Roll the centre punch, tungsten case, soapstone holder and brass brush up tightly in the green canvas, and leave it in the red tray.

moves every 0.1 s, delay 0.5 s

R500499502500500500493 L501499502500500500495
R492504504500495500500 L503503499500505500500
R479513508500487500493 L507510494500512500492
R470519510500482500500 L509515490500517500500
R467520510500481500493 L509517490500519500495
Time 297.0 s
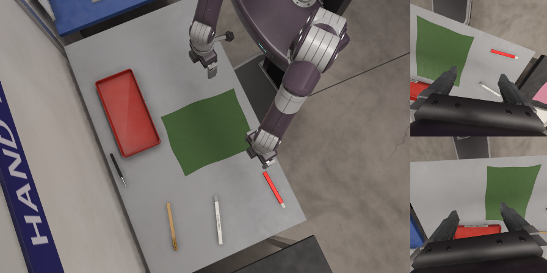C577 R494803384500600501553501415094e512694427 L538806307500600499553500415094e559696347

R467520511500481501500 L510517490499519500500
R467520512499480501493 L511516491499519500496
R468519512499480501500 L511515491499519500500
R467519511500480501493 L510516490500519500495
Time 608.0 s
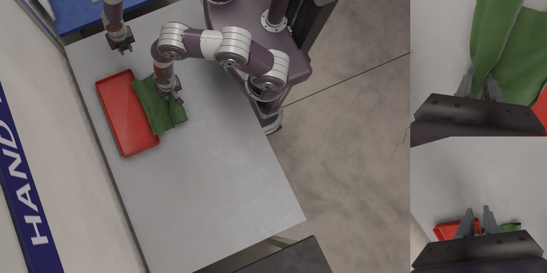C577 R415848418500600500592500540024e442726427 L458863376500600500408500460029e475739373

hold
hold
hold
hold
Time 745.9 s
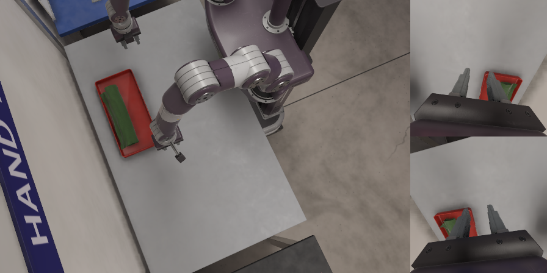C577 R424832418500600500592500539040e453712428 L463831319500600500408500462040e492712333

hold
hold
R492506484500500500506 L483506506500500500507
R483513467500500500513 L465513511500500500514
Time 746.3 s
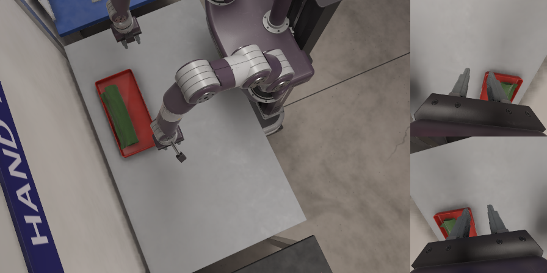C577 R424832418500600500592500539040e454712429 L464831319500600500408500461040e492712333

R478517457 L455518513
R477517457500500500507 L454517513500500500507
R478516457499500501500 L456516514
R479516458499500501507 L456516514500500501506
R480517459 L456517514
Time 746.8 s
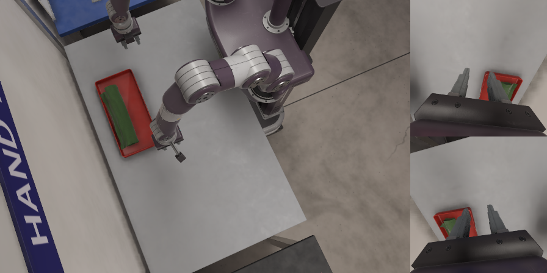C577 R424832418500600500592500539040e453713427 L463831319500600500408500461042e490713334

R480519459 L457520513
R481524461 L459525513
R484527466 L465527512
R491519479 L479518508
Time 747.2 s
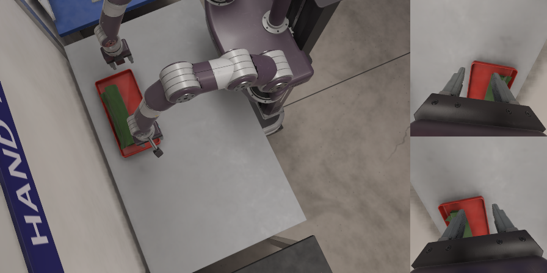C577 R415839401501600501592499539060e448724416 L444838324501600500408501461061e480724338

L493507503500500502500
hold
R502498500
hold
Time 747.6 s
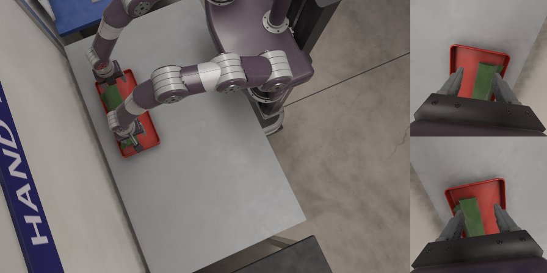C577 R405848382501600501592499539067e445740407 L424847330501600500408501461067e471741342

hold
R499500500 L499499500
R499500500 L498499500
hold
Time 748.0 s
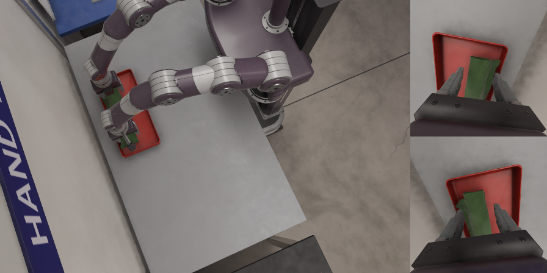C577 R403853376500600501592499539067e444747404 L419852332500600500408500461067e469748343

R500499500
hold
hold
R501499500500500500497 L501500500500500500497
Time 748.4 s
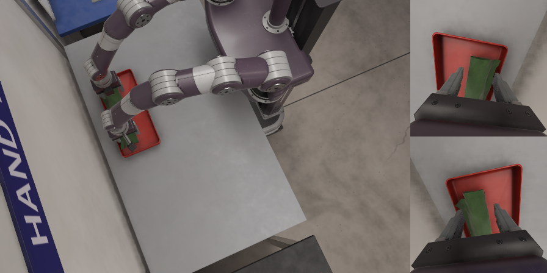C577 R403853376500600500592500539067e444747404 L419852332500600500408500461067e469748343

R501501500 L502502501
R501503501 L503503501
R502505501 L504504501
R502505501 L503505501
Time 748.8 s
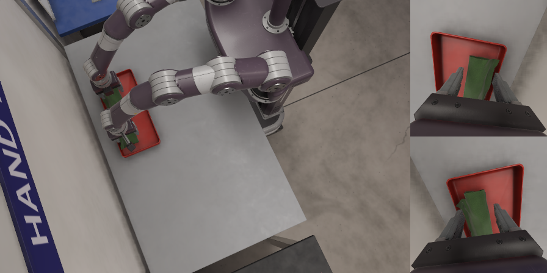C577 R402853376500600500592500539067e444748404 L418852332500600500408500461067e469749343

R501505500 L501505501
R501505500 L500505501
R501505501 L500505500
R501505501 L501505500
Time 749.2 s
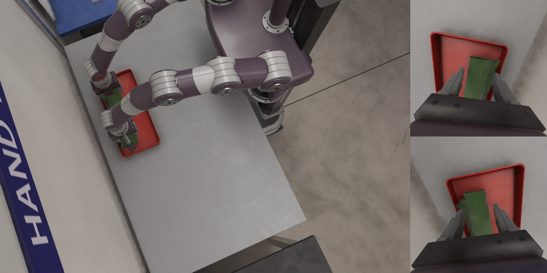C577 R402855376500600500592499539064e444749404 L418853332500600500408500461064e469749343

R501505501 L502505500
R501505500 L501505501
R501505500 L501505501
R501505500 L501504500
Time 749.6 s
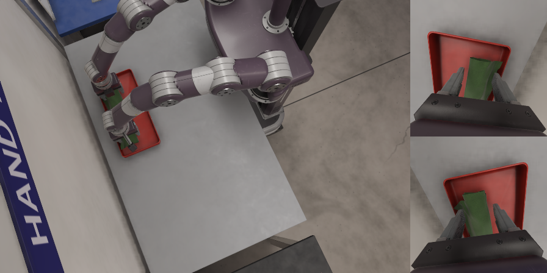C577 R402857376500600500592499539064e444751404 L419856332500600500408500461064e469751343

R501505501 L501505500
R501505501 L501505500
R501503501 L501504501
R501501500
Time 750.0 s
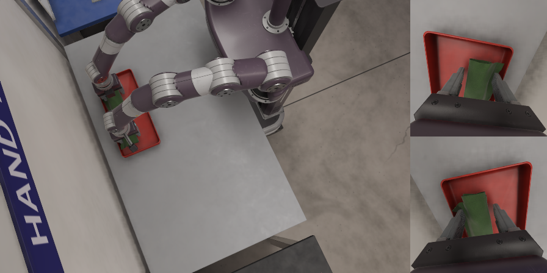C577 R402860376500600500592499539064e443753404 L419859332500600500408500461064e468753343

hold
hold
hold
hold
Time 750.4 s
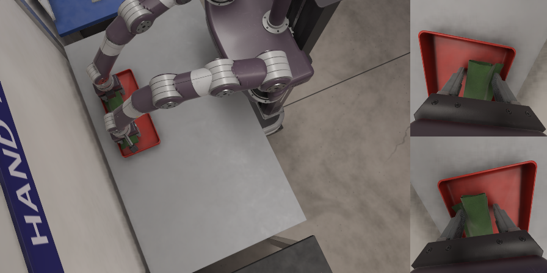C577 R402862376501600500592499539064e443755404 L419861332500600500408500461064e468756343

hold
R502499502 L503498501
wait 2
R501498500
hold
R501499500500500501483 L501499500500500500485
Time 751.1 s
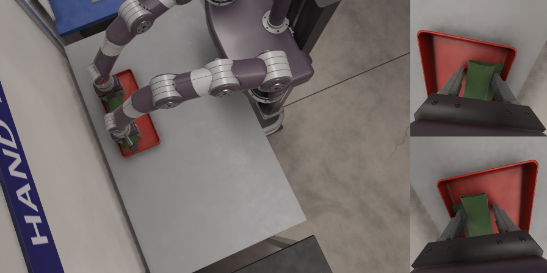C577 R402862376500600500592499539064e443756403 L419861332500600500408500461064e468756343

R500499500 L500499500
R498499500 L498500499
R497499499 L497500499
R497500499 L498500499
R498500499 L498499499
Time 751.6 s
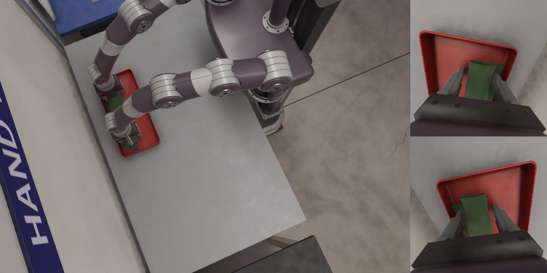C577 R403862376500600500592499539064e443755404 L419861332500600500408500461064e468756343

R497499499 L497499499
R497498499 L497499499
R497499499 L497499499
hold
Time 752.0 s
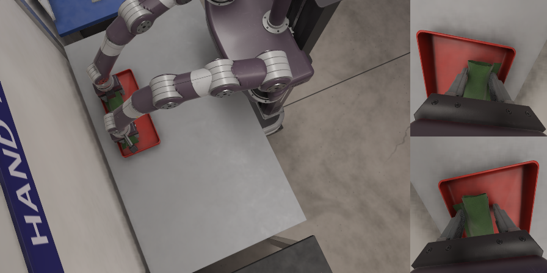C577 R402862376500600500592500539064e443756403 L418861332500600500408500461049e468757343

hold
hold
hold
hold
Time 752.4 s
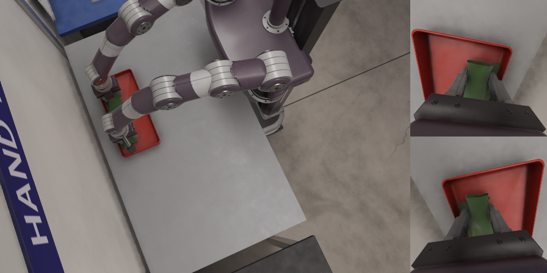C577 R400862375500600500592500539047e443758403 L417861331500600500408500461049e468759343

R503499501500500500508 L503498501500500500507
R504496502 L504496501
R504487502 L504487501
R504477501499500500493 L505477501
R509475496 L511471498
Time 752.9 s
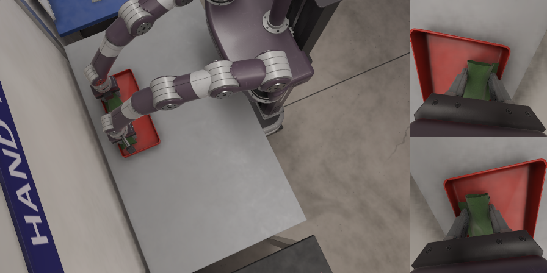C577 R399862375500600500592500539047e443758403 L416861331500600500408500461049e468759343

R516480492500500500482 L522472495
R524488487 L534473491
R528495484500500499488 L545475488
R531498482 L550476486
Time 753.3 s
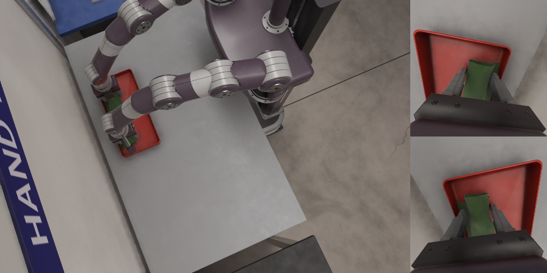C577 R400862375500600500592500539055e443756404 L417861331500600500408500461056e468756343

R530500481500500500493 L551476486
R527505482 L551476486
R522511483500500499497 L551476487
R515515486 L551477487
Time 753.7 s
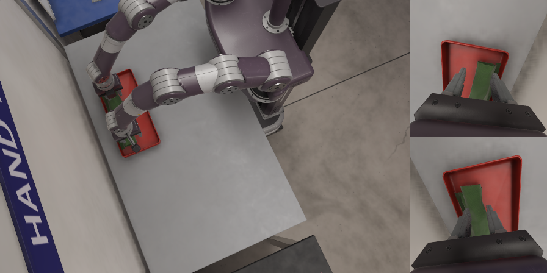C577 R406853372499600500592501539036e446746402 L425848329499600500408499461056e472740341

R509517489 L547478488
R504517494 L530486493
R500515498 L513494498
R499509500 L503499500
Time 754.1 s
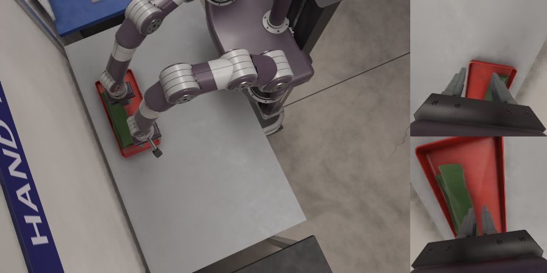C577 R418854365499600500592501539017e452744396 L445839323499600500408499461056e481723337

R499503501
hold
hold
hold
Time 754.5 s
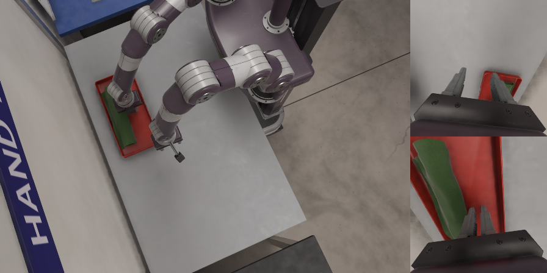C577 R422860360500600501592499539014e454751392 L463831319499600500408499461056e492712333

R499499500
R497499499
R496499499
R496499500
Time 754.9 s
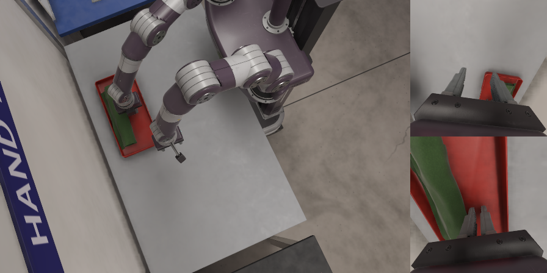C577 R422863359501600500592499539014e454753392 L463831318500600500408500461056e492712333

R496499500
R496498499
R496499499
R497499499
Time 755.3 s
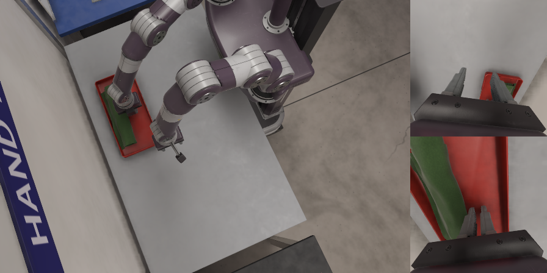C577 R421863359501600500592499539014e454754392 L464831318500600500408500461056e492712333

R497499499
R497499499
R498499500
hold
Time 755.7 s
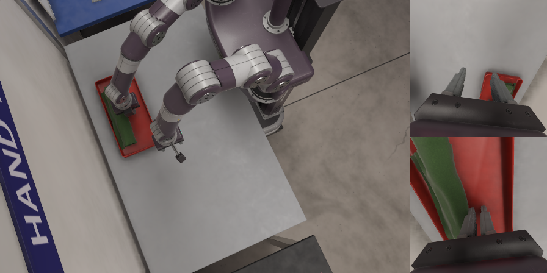C577 R419863358501600500592499539014e453755392 L464831318500600500408500461056e492712333

hold
hold
hold
hold
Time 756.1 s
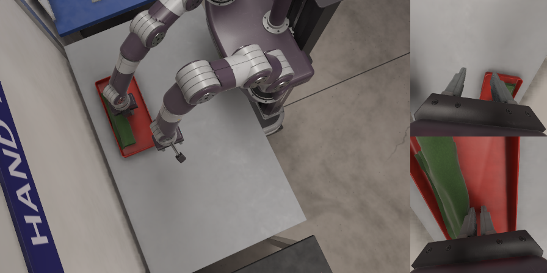C577 R418863358501600500592499539014e453756392 L463831318500600500408500461056e492712333

R500499500
R498499500
R497499499
R496499499
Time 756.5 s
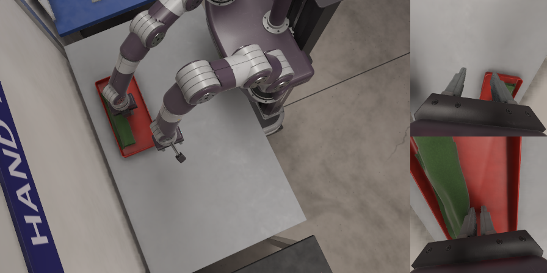C577 R418863358501600500592500539014e452756392 L463831318500600500408500461056e492712333

R497499499
hold
R500499501
hold
hold
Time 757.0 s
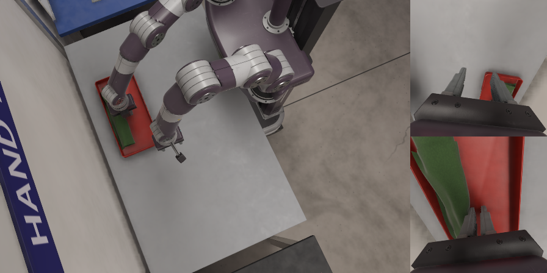C577 R417863357501600500592499539014e452757392 L464831318500600500408500461056e492712333

R507497503
R512493506500500501505
R512480509
R509468513500500500506
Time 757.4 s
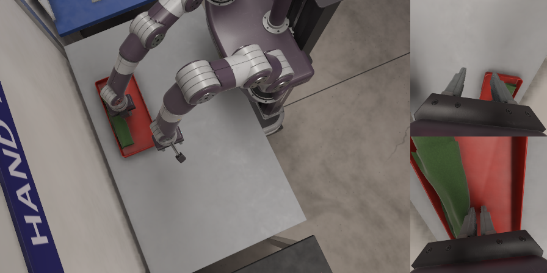C577 R416863357501600500592499539014e452758392 L464831318500600500408500461056e492712333

R506465523
R505470534500500499506
R504476542
R504481547501500499506
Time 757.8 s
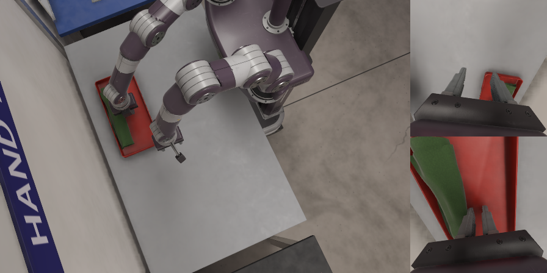C577 R419861358500600500592500539019e453755392 L463831318500600500408500461056e492712333

R504483550
R504483550501500500506
R504483550
R504484550501500500507
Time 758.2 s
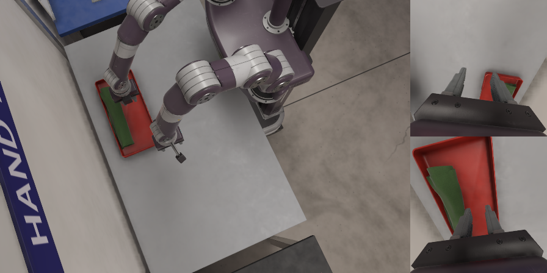C577 R421850366499600499592501539031e454738397 L464831318500600500408500461056e492712333

R504484550
R504484550501500499506
R504484550
R503484547
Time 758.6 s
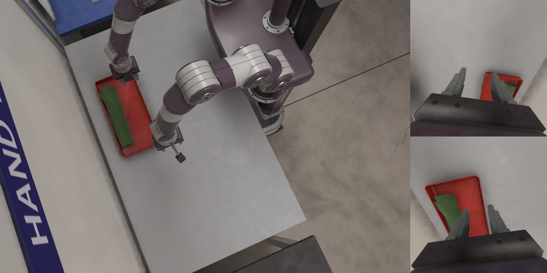C577 R422841388500600499592501539043e453726408 L463831319500600500408500461056e492712333

R502490531501500500500
R502496513
R501499502
hold
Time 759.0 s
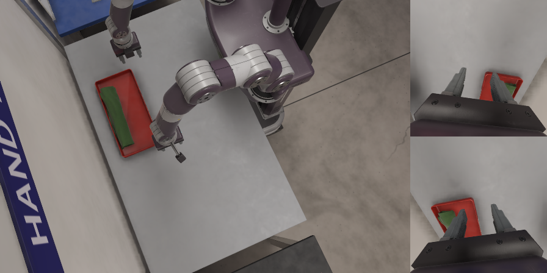C577 R423836406500600499592501539056e453717421 L463831319500600500408500461056e492712333

hold
L501499501
hold
hold
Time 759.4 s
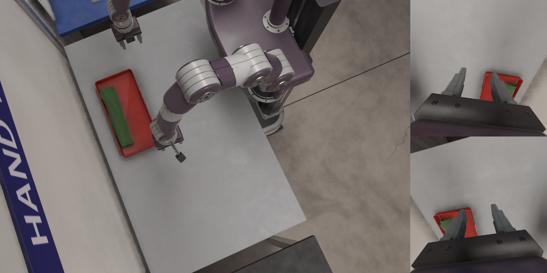C577 R424832418500600499592500539056e454712429 L463831319500600500408500461056e492712333

hold
hold
hold
hold
hold
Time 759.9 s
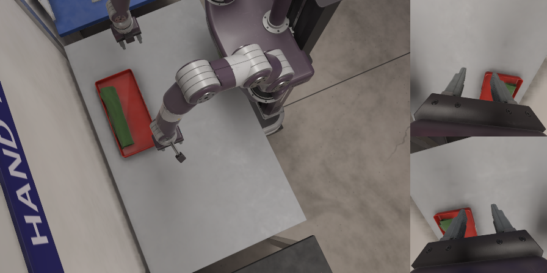C577 R424832418500600500592500539056e454712429 L463831319500600500408500461056e492712333

hold
hold
hold
hold
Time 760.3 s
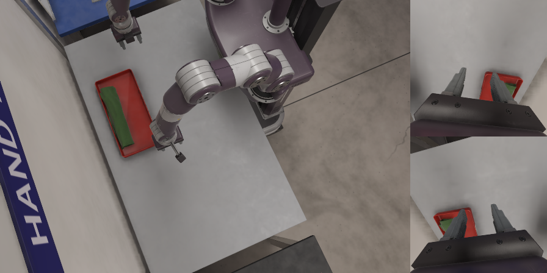C577 R424832418500600500592500539056e454712429 L463831319500600500408500461056e492712333

hold
hold
hold
hold
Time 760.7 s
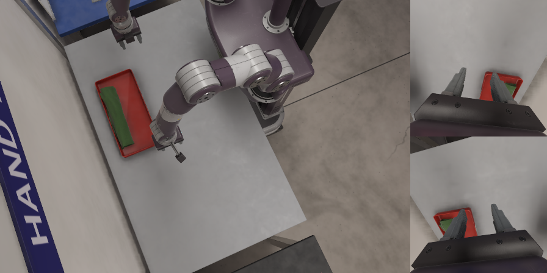C577 R424832418500600500592500539056e454712429 L463831319500600500408500461056e492712333

done
